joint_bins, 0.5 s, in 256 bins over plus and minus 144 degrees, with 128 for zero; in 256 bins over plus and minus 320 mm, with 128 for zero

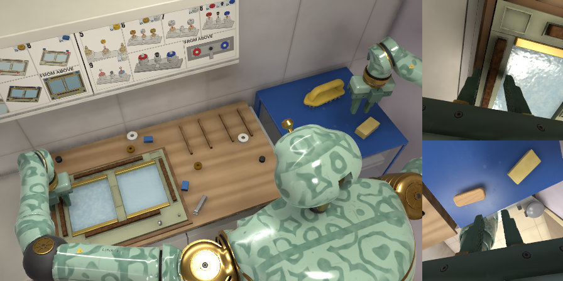R joints 131 76 -101 118 -121 130 11, 399 -366 1060, 0 0 -100, -25 -97 0, 28. L joints 112 72 -115 76 -111 93 -25, 492 548 890, 0 1 -100, 0 -100 -1, 38. Torso joints 267. Base. Camera -158 325 1938, 55 -21 -81, -35 -94 1

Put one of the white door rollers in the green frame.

128 128 128 128 128 128 128 66 129 128 128 128 127 130 127 104 128 128 128 128
